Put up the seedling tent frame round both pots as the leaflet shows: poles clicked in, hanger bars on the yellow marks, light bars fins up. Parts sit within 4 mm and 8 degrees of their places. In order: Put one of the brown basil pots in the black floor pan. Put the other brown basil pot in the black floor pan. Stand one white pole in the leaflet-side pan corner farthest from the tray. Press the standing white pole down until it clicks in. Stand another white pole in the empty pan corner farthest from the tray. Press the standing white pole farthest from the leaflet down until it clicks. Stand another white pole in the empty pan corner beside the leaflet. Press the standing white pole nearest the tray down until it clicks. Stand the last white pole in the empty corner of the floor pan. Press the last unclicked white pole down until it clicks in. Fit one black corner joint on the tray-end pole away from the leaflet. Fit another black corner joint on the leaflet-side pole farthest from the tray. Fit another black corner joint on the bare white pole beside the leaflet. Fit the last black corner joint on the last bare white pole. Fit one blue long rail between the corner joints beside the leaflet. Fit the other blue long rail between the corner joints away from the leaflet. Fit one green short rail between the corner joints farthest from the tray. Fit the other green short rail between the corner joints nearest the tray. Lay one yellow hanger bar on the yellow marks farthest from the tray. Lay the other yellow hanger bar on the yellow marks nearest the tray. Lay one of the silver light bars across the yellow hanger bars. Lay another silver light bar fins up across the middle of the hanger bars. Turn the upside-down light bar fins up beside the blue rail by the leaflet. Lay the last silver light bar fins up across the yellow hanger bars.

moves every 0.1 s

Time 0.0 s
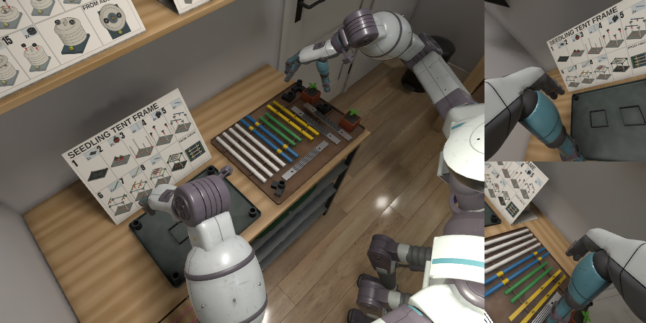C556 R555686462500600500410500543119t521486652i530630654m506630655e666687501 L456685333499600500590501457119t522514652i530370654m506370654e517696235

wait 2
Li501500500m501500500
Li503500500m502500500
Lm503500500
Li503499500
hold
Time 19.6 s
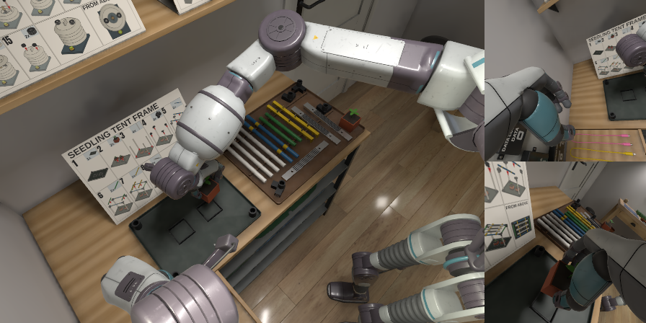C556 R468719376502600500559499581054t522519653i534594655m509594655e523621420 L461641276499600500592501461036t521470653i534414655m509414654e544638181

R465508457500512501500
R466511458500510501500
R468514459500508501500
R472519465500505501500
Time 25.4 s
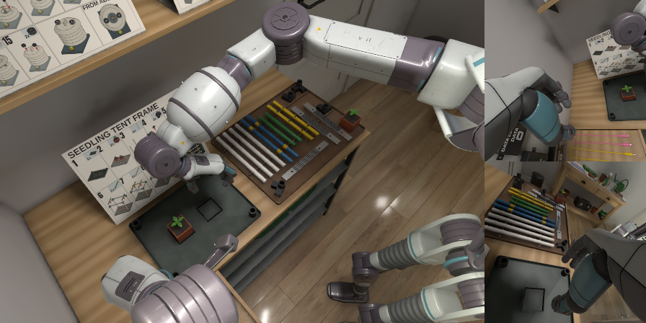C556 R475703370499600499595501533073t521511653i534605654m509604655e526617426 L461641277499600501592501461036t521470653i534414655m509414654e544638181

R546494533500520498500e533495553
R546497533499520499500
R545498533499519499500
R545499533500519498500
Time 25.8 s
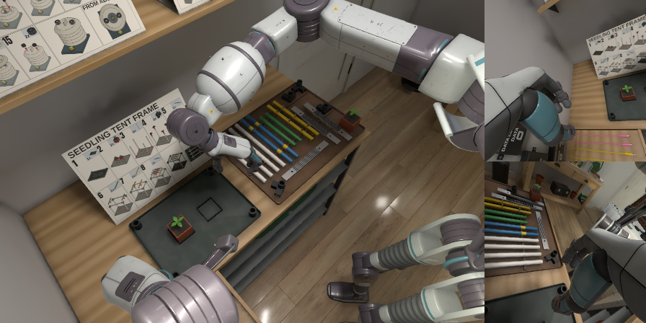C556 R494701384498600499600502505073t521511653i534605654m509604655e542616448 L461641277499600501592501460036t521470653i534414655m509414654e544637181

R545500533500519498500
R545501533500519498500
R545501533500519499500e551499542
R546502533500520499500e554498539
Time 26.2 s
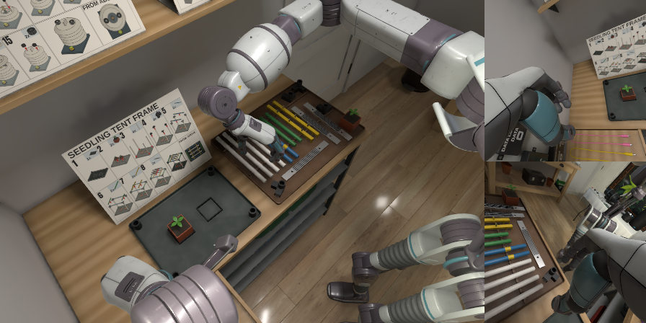C556 R513701397499600500598501478073t521511653i534605654m509604655e561616467 L461642277500600501592501461036t521470653i534414655m509414654e544638181

R546502533499520499500
R545502533499519499500
R545504532500519499500
R545504532500519499500
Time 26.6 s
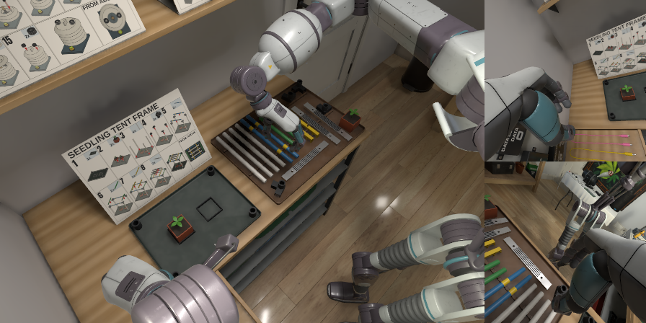C556 R532702411499600500587501451073t521511653i534605654m509604655e587616481 L461641277499600501592501461036t521470653i534414655m509414654e544638181

R544504532500518499500
R544504532500517499500
R544505532500515499500
R544505532500511499500
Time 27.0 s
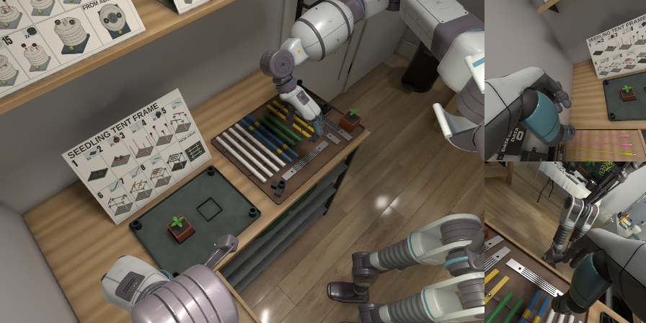C556 R551704425499600500574501432073t521511653i534605654m509604655e617618489 L461641277499600501592501461036t521470653i534414655m509414654e544638181

R544506531500506499500
R544506531500503500500
R544506531
R544507532e553502495
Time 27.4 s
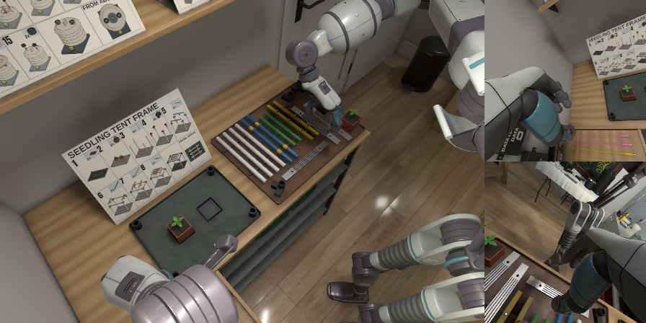C556 R569707438499600500571501429073t521511653i534605654m509604655e642617490 L461641277499600501592501461036t521470653i534414655m509414654e544638181

R543508532e553502493
R543509531e551500491
R543509531e547498489
R544511531e544498487
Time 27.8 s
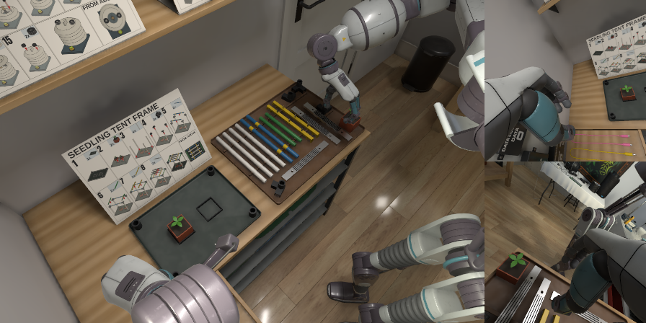C556 R588711451499600500571500429073t521511653i534605654m509604655e664617486 L461641277500600500592501461036t521470653i534414655m509414654e544637181

R543513531501500499500e542498486
R542514531
R538518528
R531524522
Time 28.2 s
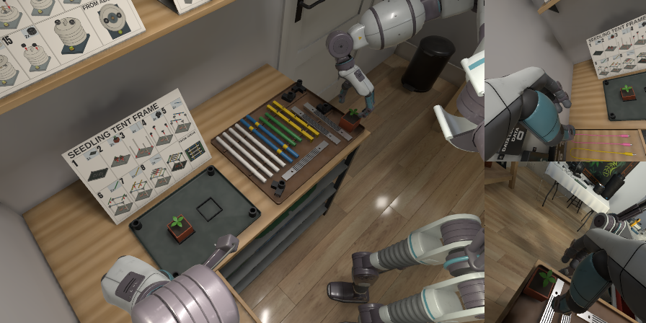C556 R605718464500600500571500429073t521511653i534605654m509604655e680615480 L461641277499600500592501461036t521470653i534414655m509414654e544638181

R519524515e507500497
R507520507
R501513502
hold
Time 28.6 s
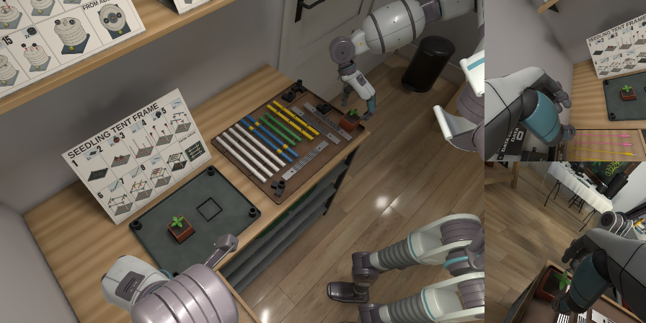C556 R608725466500600500571500429073t521511653i534605654m509604655e681615480 L461641277500600500592501461036t521470653i534414655m509414654e544638181

R500501499
hold
hold
R500506500
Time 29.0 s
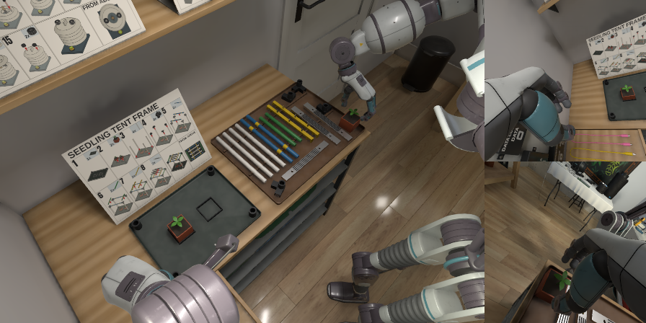C556 R609725466500600501571501429073t521511653i534605654m509604655e681615480 L461641277499600500592501461036t521470653i534414655m509414654e544638181

R500513499
R500522499e488503505
R500527499500501500500e485504506
R500524499e487504505
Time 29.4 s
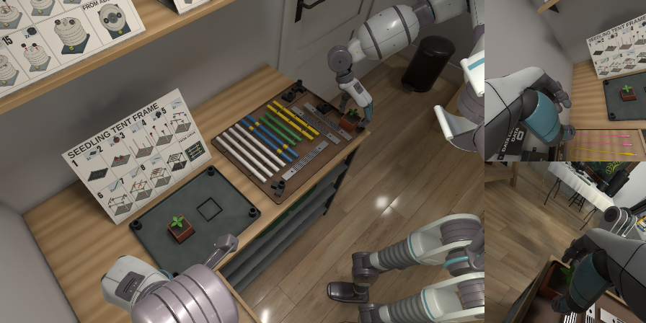C556 R609735466500600500570500429073t521511653i534605654m509604655e676616482 L461641277499600500592501461036t521470653i534414655m509414654e544637181

R501517500e491503503
R501508500
hold
hold
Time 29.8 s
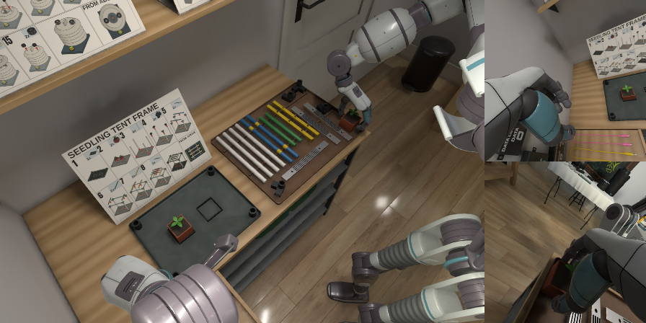C556 R609738466500600500570500429073t521511653i534605654m509604655e674617483 L461641277499600500592501461036t521470653i534414655m509414654e544638181

R500500500t500502500i500498500m500498500
Rt500506500i500494500m500495500
Rt500509500i500491500m500491500
Rt500511500i500489500m500489500
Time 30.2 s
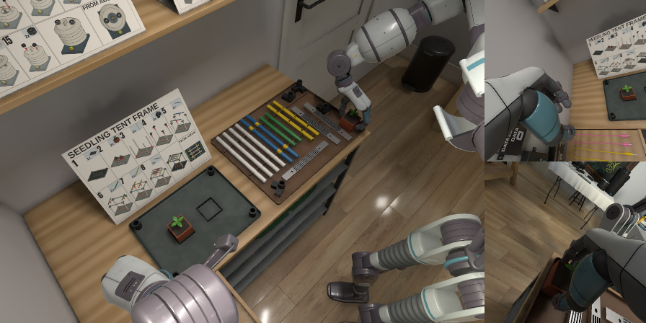C556 R609738466500600501570500429060t521517653i534598655m509598655e674617483 L461641277499600500592501461036t521470653i534414655m509414654e544638181

Rt500501500i500499500m500499500
Rt500503500i499499500m500499499
Rt501508499i499498499m500498498
Rt501511499i499495500m500495499
hold
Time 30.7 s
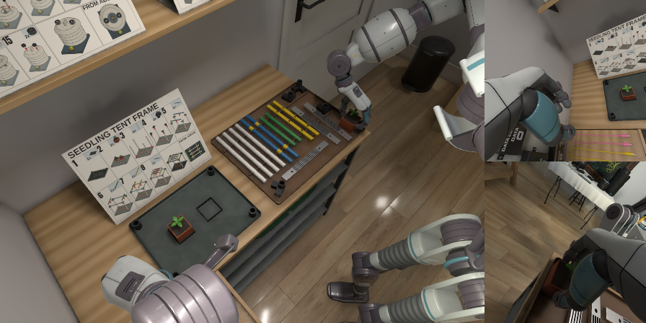C556 R609738466500600501570500429055t522521653i533596655m509596654e674617483 L461641277499600500592501461036t521470653i534414655m509414654e544638181

Rt500511499i500493500m500494500
Ri500493499m500493499
Rt500512499
hold
R500499500
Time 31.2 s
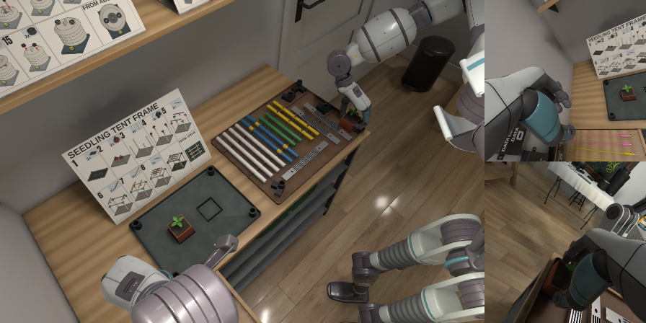C556 R609738466500600500570500429054t521520653i534595655m509595654e674617483 L461641277499600500592501461036t521470653i534414655m509414654e544638181

R500494500
R500488500
R500481500
R500477499e513499495
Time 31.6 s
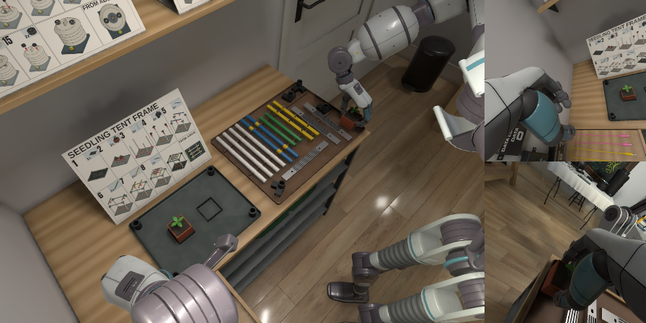C556 R609733466500600501570500429054t521520653i534595655m509595655e676616482 L461641277500600500592501461036t521470653i534414655m509414654e544638181

R500475500e515500494
R499475499e511499495
R491476493e502499499
R480476487e492501503
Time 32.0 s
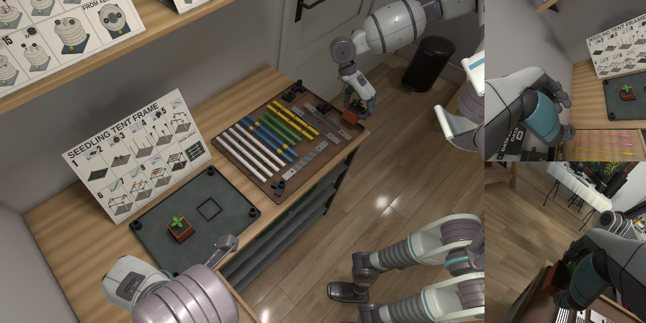C556 R608723465500600501570500429054t521520653i534595655m509595655e681616480 L461641277500600500592501461036t521470653i534414655m509414654e544637181

R468481479e477503509
R461487473e465504513
R455491470e458505515
R455494470e454505514
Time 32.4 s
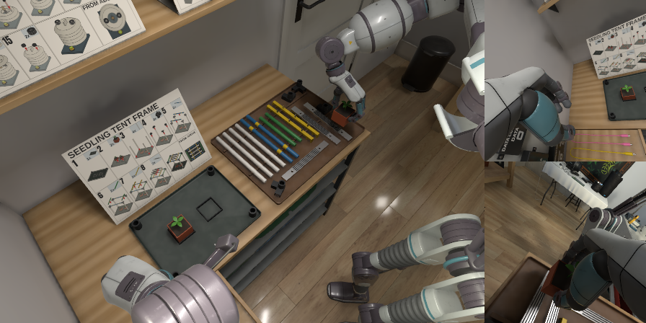C556 R594717456500600501570501429054t521520653i534595655m509595655e668617484 L461641277499600500592501461036t521470653i534414655m509414654e544637181

R456495470e451505512
R457497470499501500500
R455497469
R455498469
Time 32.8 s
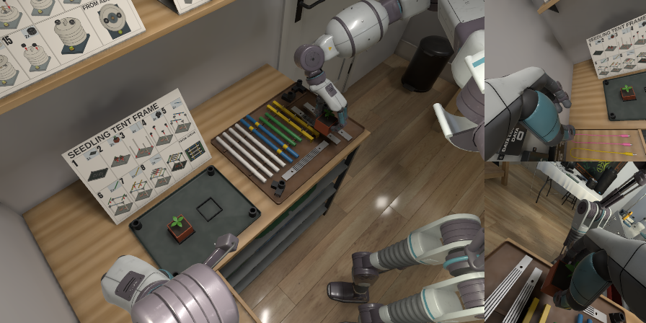C556 R573715441501600501569500428054t521520653i534595655m509595655e647618489 L461641277499600500592501461036t521470653i534414655m509414654e544637181

R455499470
R455500470
R455501470t502513498
R456500469
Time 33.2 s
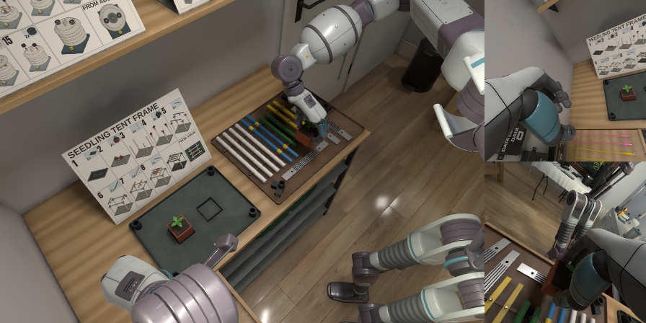C556 R554715429501600501570500428054t521520653i534595655m509595655e623619490 L461641277499600500592501461036t521470653i534414655m509414654e544637181

R456501470500501501500e445499492
R456501469e446498490
R455501470e446499487
R456502470e449502485
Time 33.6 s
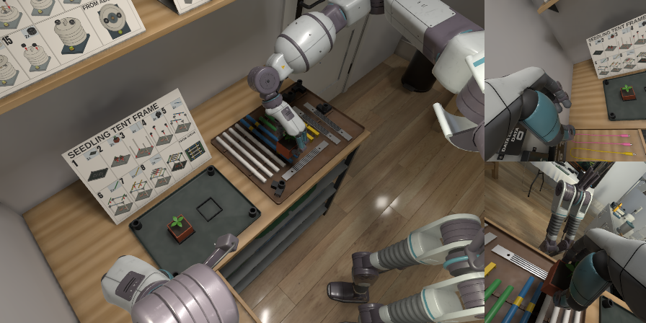C556 R538715417501600501569500428054t522520653i534595655m509595655e599618485 L461641277499600500592501461036t521470653i534414655m509414654e544638181

R455502470e449501482
R456503469499501501500e451501480
R456503470
R456503470
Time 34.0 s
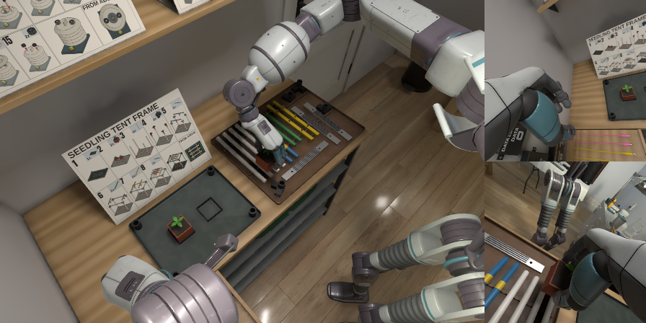C556 R517716403501600500568500427054t522520653i534595655m509595655e578619477 L461641277500600500592501461036t521470653i534414655m509414654e544638181

R455504470
R456506469
R456506470500501501500
R456506470e459505467
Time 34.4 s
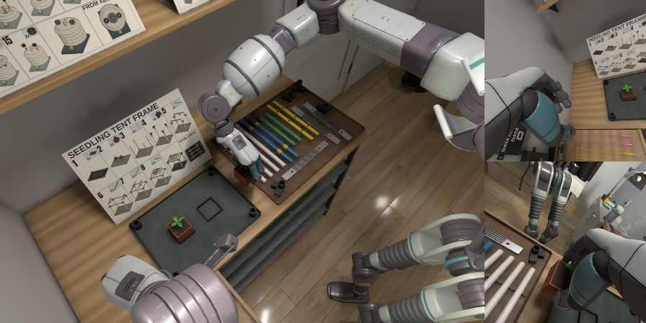C556 R500718391501600500568499427054t522520653i534595655m509595655e559622465 L461641277499600500592501461036t521470653i534414655m509414654e544638181

R456507470e460505465
R456509470
R457513471t500512499
R458514472
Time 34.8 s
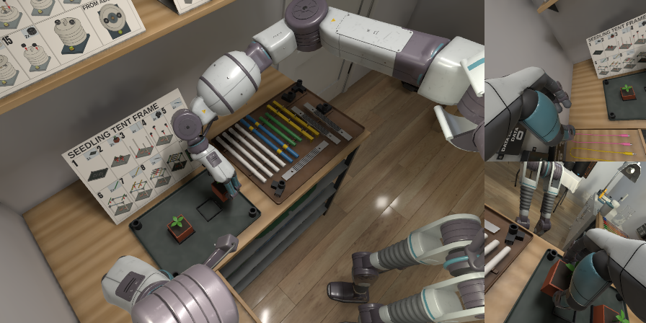C556 R479722377501600500568499426054t522520653i534595655m509595655e543626449 L461642277500600500592500461036t521470653i534414655m509414654e544638181

R465519476
R475525483
R487523492
R496517499
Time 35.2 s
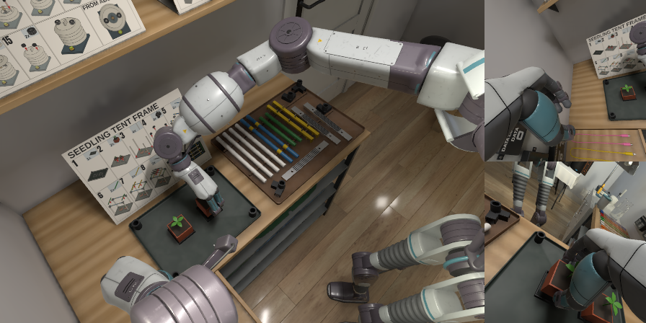C556 R468731369501600500568499426054t521520653i534595654m509595655e534633436 L461642276500600500592500461036t521470653i534414655m509414654e544638181

R500508502
hold
hold
R500500500
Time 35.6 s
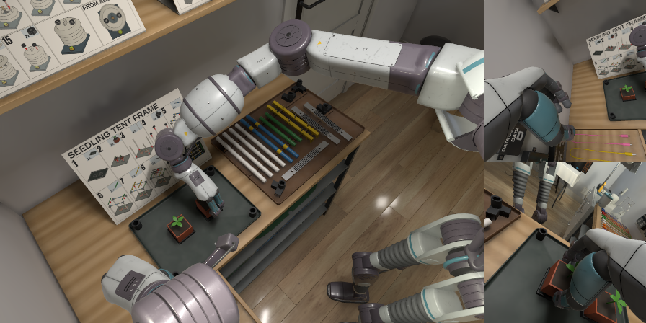C556 R468733369500600500568500426054t521520653i534595654m509595655e534634435 L461641277499600500592501461036t521470653i534414655m509414654e544637181

hold
R501501500
R501502500500501501500
R501503499
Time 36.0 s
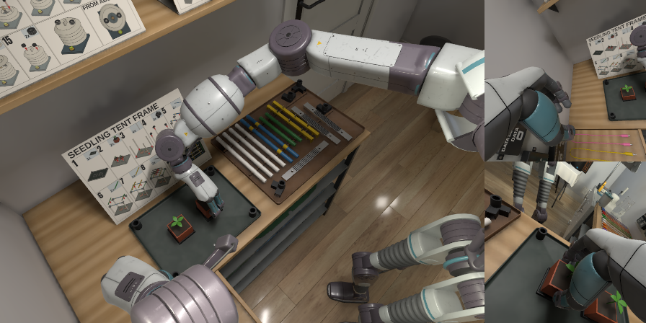C556 R468734369499600500567500426054t521520653i534595654m509595655e534634436 L461641277500600500592501461036t521470653i534414655m509414654e544638181

R501503499
R500504500
R500504500
R500504500
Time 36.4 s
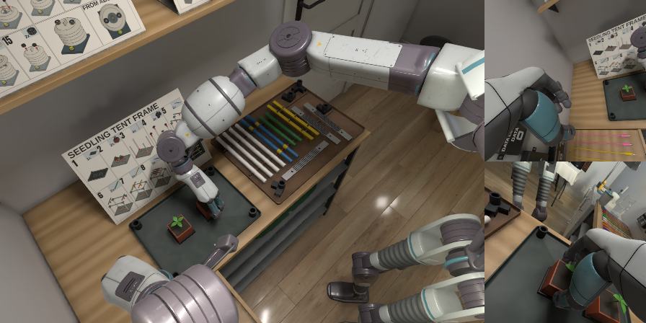C556 R468736369499600500567500426054t521520653i534595654m509595655e534635436 L461641277499600500592501461036t521470653i534414655m509414654e544638181

R500504500
R500505500
R500505500
hold
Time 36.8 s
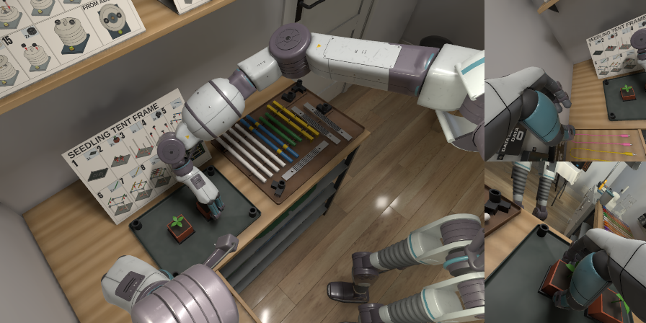C556 R468738369499600500567500426054t521520653i534595654m509595654e534636435 L461641277499600500592501461036t521470653i534414655m509414654e544638181

R500500500
hold
hold
hold
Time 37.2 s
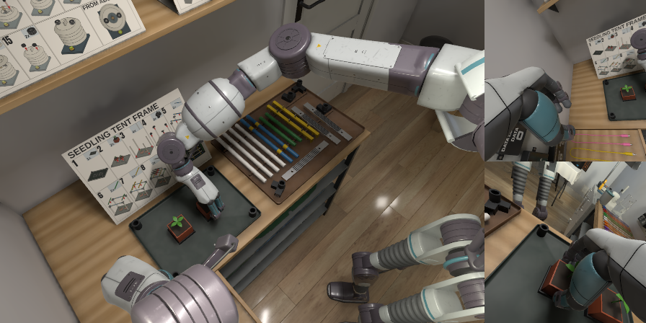C556 R468738369499600500567501426054t521520653i534595654m509595654e534636435 L461641277499600500592501461036t521470653i534414655m509414654e544638181

hold
Rt500509499i500496500m500496499
Rt500503500i500499500m500499500
R500500500t500499500i500501500m500501500
hold
Rt500499500i500501500m500501500
Rt500499500i500501500m500501500
Rt500497500i500504500m500504500
Rt500493500i500507500m500507500
Ri500507500m500507500
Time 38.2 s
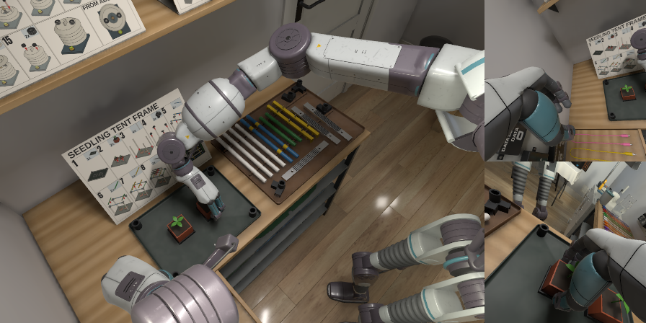C556 R468738369499600500567500426064t521516654i534600655m510600655e534636435 L461641277499600500592501461036t521470653i534414655m509414654e544638181

hold
hold
hold
R500499500
R500494500
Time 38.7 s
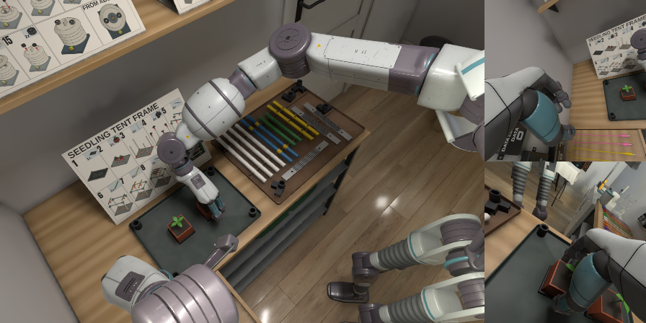C556 R468738369499600500567500426072t521511654i534604655m510604655e534636435 L461641277499600500592501461036t521470653i534414655m509414654e544638181

R500487500
R500480500
R500477500
R500476500
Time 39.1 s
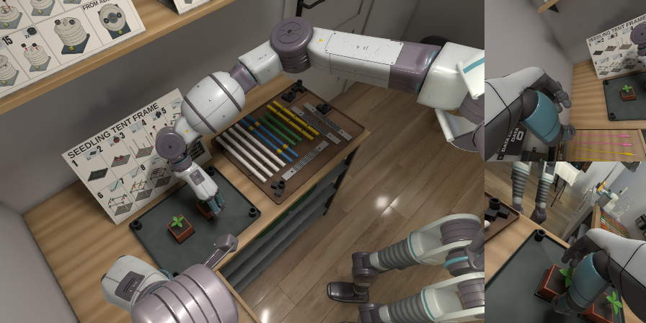C556 R468730369499600500567501426072t521511654i534604655m510604655e535632437 L461641277499600500592501461036t521470653i534414655m509414654e544638181

R500475501t500503500i500498500m499498500
R501472502500502500500t500507500i500494500m499494500
R502469505500505500500t500510500i500491500m500491500
R504469511500510499500t500511500i500489500m500489500
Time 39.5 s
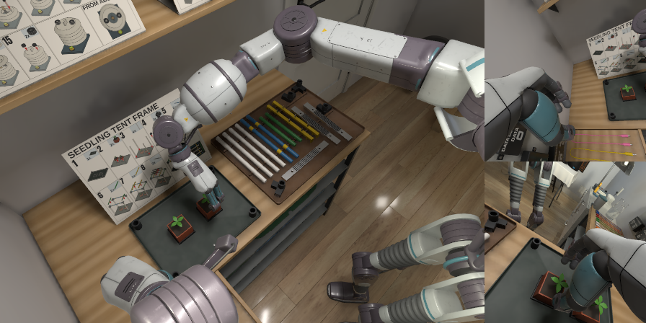C556 R469719370499600500565501424062t521517654i534599655m509599655e537626441 L461641276500600500592501461036t521470653i534414655m509414654e544638181

R505471518500515499500t500510500i500489500m500489500
R507479523500518500500t500510500i500489500m500489500
R508485526500519500500t500510500i500489500m500489500e526487530
R509491527500519499500t500510500i500489500m500489500
